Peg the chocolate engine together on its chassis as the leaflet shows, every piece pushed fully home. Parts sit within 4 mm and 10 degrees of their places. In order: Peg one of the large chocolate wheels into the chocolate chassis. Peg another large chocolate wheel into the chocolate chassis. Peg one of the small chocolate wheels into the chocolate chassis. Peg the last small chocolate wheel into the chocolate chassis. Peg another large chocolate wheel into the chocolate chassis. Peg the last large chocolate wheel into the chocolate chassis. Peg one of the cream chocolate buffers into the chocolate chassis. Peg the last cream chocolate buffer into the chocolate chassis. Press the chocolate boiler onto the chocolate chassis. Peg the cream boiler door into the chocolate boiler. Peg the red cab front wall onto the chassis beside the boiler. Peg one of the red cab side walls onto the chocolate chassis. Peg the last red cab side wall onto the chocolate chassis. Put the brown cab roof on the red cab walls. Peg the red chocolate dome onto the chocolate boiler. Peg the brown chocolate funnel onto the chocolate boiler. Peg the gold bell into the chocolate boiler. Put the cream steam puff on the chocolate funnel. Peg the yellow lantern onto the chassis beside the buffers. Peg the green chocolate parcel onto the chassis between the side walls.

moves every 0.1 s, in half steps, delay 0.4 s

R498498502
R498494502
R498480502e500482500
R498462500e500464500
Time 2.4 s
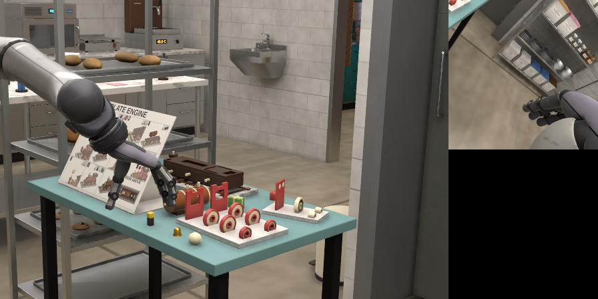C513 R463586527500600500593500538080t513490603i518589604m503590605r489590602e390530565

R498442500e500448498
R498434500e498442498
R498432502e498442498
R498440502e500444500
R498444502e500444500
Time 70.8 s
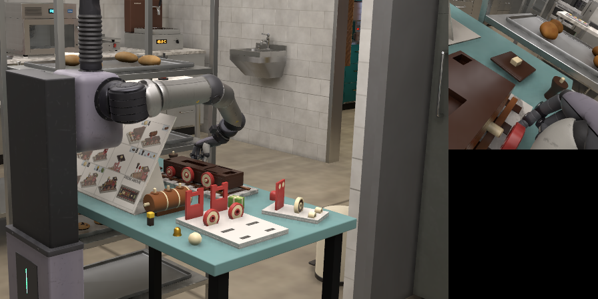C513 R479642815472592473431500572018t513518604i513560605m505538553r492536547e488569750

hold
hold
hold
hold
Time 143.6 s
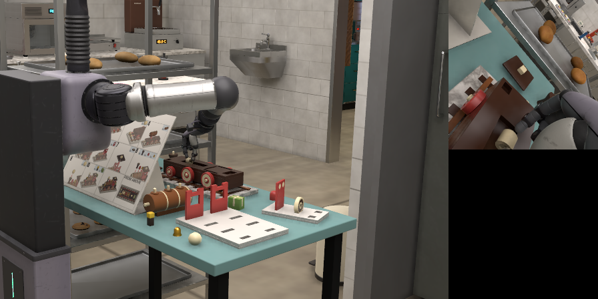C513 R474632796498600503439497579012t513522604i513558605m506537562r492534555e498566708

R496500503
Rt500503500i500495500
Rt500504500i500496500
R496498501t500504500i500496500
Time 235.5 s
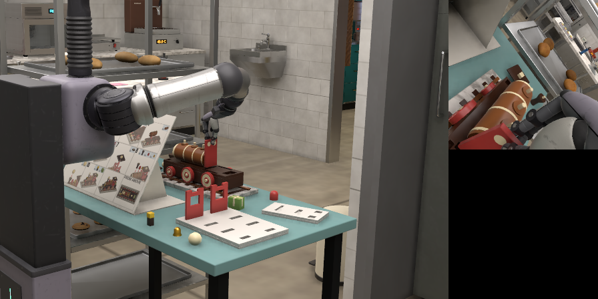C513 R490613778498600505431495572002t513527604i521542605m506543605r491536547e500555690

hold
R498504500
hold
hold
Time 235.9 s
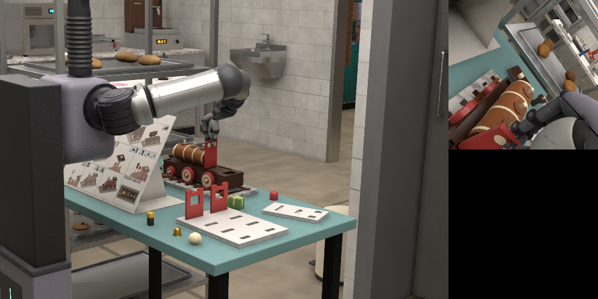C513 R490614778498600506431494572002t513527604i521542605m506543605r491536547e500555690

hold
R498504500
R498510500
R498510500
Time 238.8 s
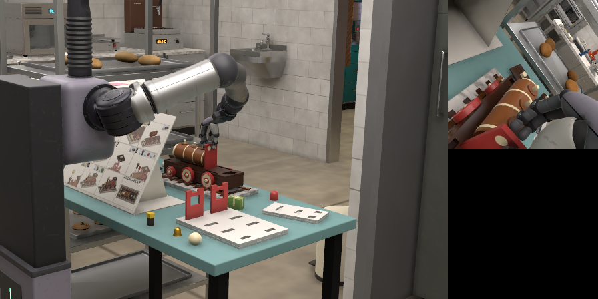C513 R490617778497600506431494572017t513524605i520554605m505554605r491534555e495546695

Re458468533
hold
hold
hold
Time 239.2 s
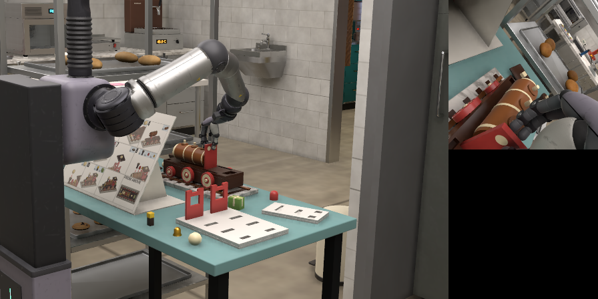C513 R490617778497600506431494572017t513524605i520554605m505554605r491534555e488539700

hold
hold
hold
hold
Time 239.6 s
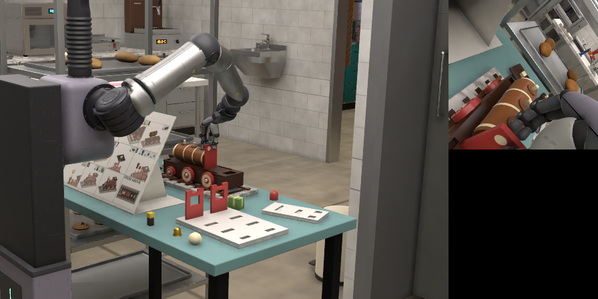C513 R490617778498600506431494572017t513524605i520554605m505554605r491534555e485536703

hold
hold
hold
hold
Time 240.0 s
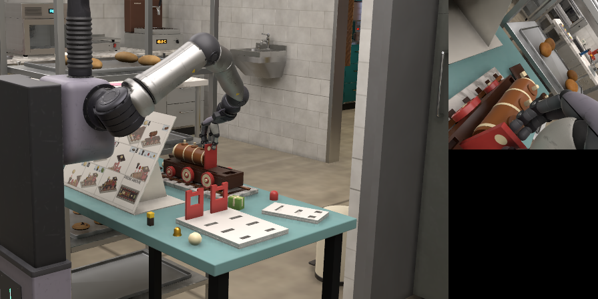C513 R490617779498600506431494572017t513524605i520554605m505554605r491534555e485536703

R498478498
R497456495t500499500i500501500m500501500
R496432470496500503500
R491422438495500505500
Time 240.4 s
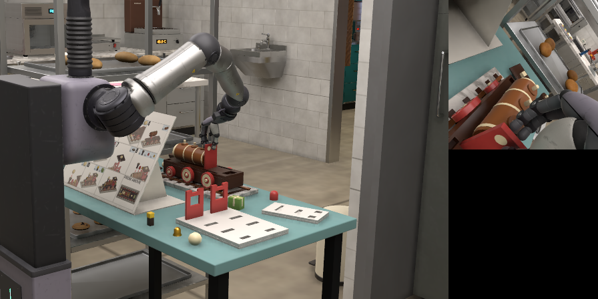C513 R490617779498600506431494572017t513524605i520554605m505554605r491534555e485536703

R488434394489502508500
R485454358486502513500
R482474336481502516500e489444390
R480488326479504519500e488454390
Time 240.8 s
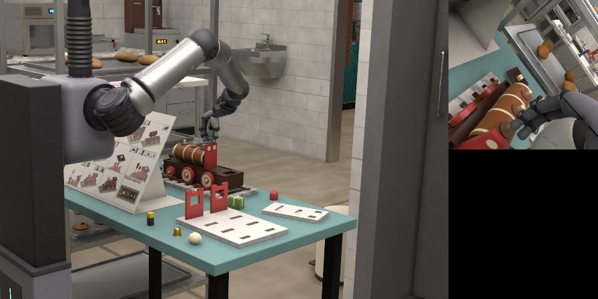C513 R490608775497600505431494572019t513523605i520555605m505555605r491534555e483531699

R480496324478502521500e484464393
R480500322476502521500
R480504322476502521500
R480510324476504521500
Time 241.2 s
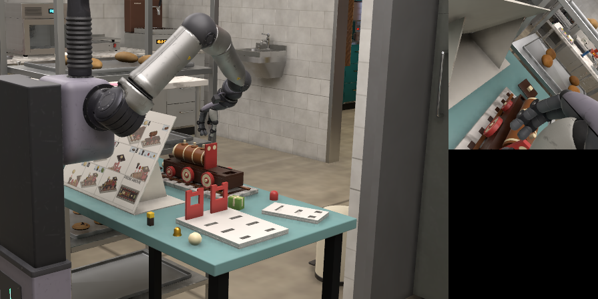C513 R488603751489599497433495574019t513523605i520555605m505555605r491534555e482521681

R481530330478504521500
R482552342480502521500e499508437
R485576377483502516500
R488588415486500513500
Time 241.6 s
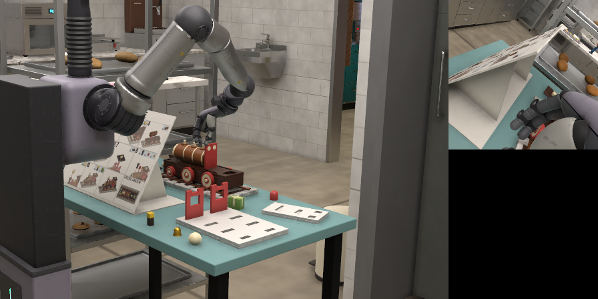C513 R484603722478596485434496575019t513523605i520555605m505555605r491534555e479518664

R492584451489500508500
R497568476
R498542490
hold
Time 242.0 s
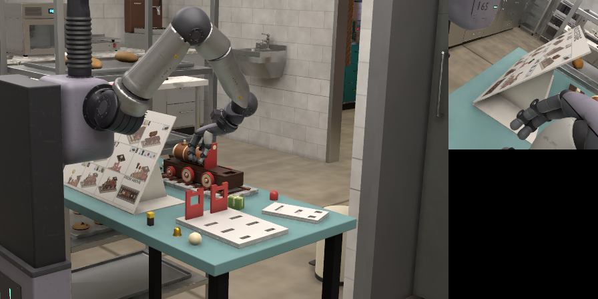C513 R482613700468592477436497577019t513523605i520555605m505555605r491534555e481520656

R498508500
hold
hold
hold
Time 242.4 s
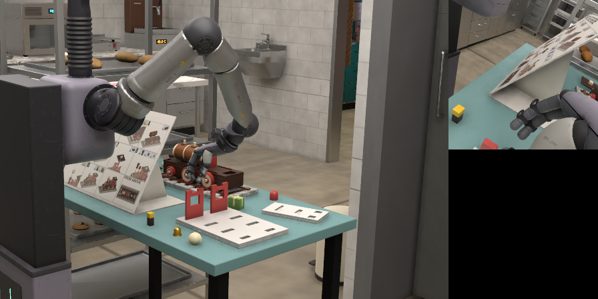C513 R481622697466591475436498577019t513523605i520555605m505555605r491534555e485525657

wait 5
R500516502
R500534502
R500544502
R498544502t500501500
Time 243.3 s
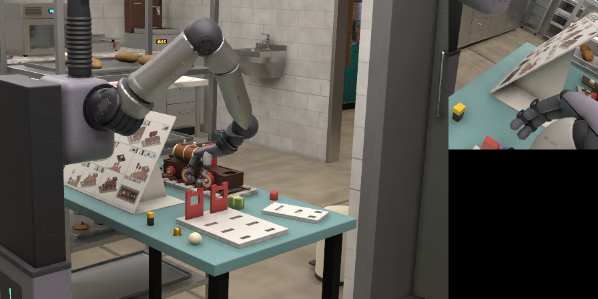C513 R481622697467591475436498577019t513523605i520555605m505555605r491534555e486525658

R498536502t500505499i500498500m500498500
R496528503t500502500
R498518500t500504499m500498499
Rt500499500m501500500
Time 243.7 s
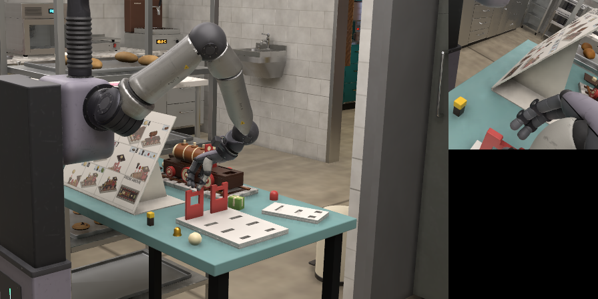C513 R482628697466591475436498577019t513523605i520555605m505555605r491534555e489529659

Rt500499500
Rt500502501i500496500m500497501
Ri500495500m500495500
Rt500504500i500495500m500495500
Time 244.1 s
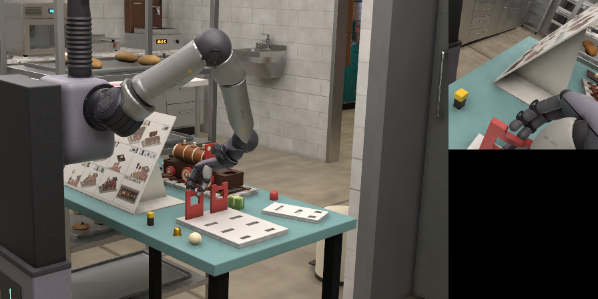C513 R482632697466591475436498577014t513526604i520554605m505553605r491534555e492531660

Rt500506500i500495500m500494500
Rt500506500i500495500m500495500
Rt500501500i500494500m500499500
Rt500504498i500498499m499497498
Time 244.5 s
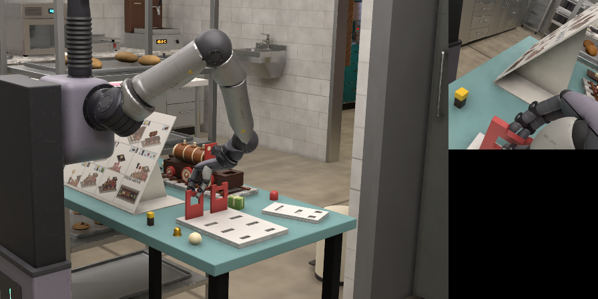C513 R482632697467591475436498577008t513529605i520549605m506549605r491534555e492532660

Rt500509497i499497498m499496498r500500499
Rt501514495i499496497m499494497r500500497
Rt501514495
Ri498495498m500494497
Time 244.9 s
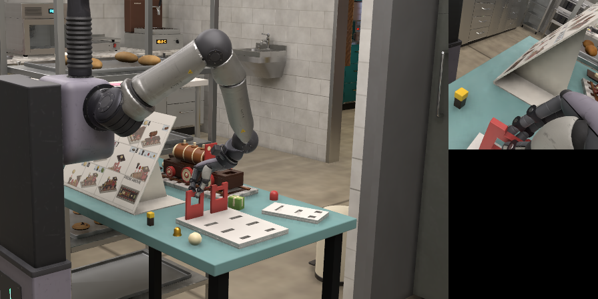C513 R482632697467591475436498577004t513529605i520545606m505547606r491534555e491531659

Ri498494498r500500498
Rt501512496r500500498
hold
Rr500500498
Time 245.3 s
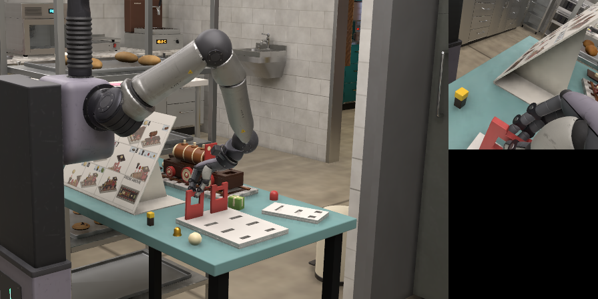C513 R482632697467591475436498577002t513532604i520546605m505547606r491534552e492532659

hold
Rr500501498
R498496502
R498488502
R498476502r500501499
R498456500500504500500
R498436500500510500500e460456484
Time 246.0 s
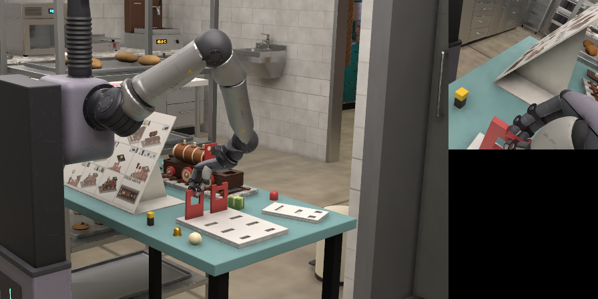C513 R482632697467591475436498577002t513531605i520546605m505547605r491535548e492532659

R498402500500520500500
R498374500498528500500
R500366502500534500500e396420472
R502372502498538502500e383410538
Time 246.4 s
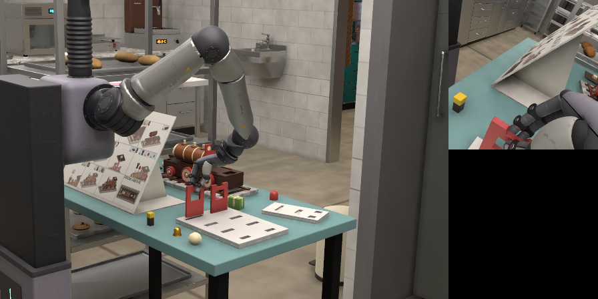C513 R482626697466591475437498578002t513531605i520546605m505547605r491535548e488528658

R507376507500540502500e374412602
R525372523500548500500e374428632
R548370545502556500500e393456634
R576396570502564500500e435488640
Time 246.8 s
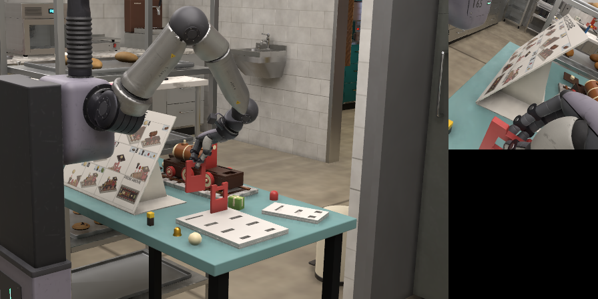C513 R482607697462591481452498587002t513531605i520546605m505546605r491535548e473515655

R597430592502568500500e477514635
R596464621500570500500e498524617
R584486642500570500500e495526595
R559496659502572500500e484520573
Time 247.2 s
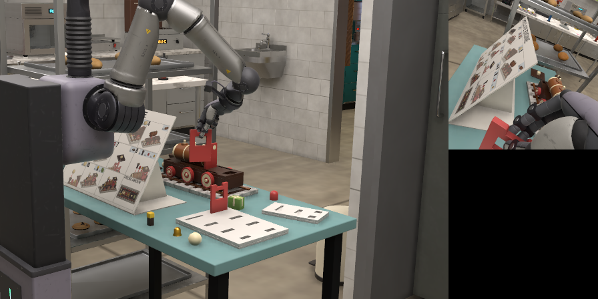C513 R488587703458591493479498598002t513531605i520546605m505546605r491535548e455506675

R538500666502572500500
R519500670502570500500e458512554
R507502672502568500500e462506534
R500506676502562500500e477504519
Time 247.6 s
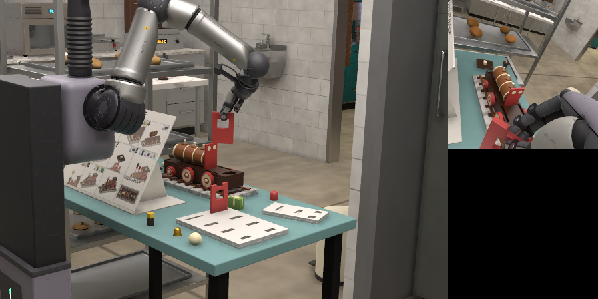C513 R503582723459591509517498598002t513531605i520546605m505546605r491535548e454509692

R495512675502558500500e495506515
R494528671502550500500e521516522
R494552659502542500500e545528530
R495588622502528500500e580536520
